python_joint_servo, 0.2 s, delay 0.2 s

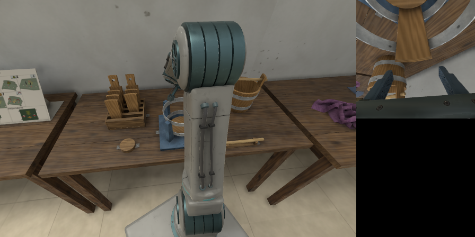R joints 27 13 6 115 -56 37 90, 505 -286 224, 23 -60 -76, 94 35 1, 84. Torso joints 464. Base. Camera -7 108 677, 60 -36 -71, -52 -85 0
arm.servo_j([0.465, 0.221, 0.109, 2.003, -0.981, 0.649, 1.578])
arm.gripper.move(0.084)
torso.move(0.464)
base.move(0.000, 0.000, 0.000)

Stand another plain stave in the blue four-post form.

arm.servo_j([0.382, 0.194, 0.178, 1.985, -0.935, 0.689, 1.517])
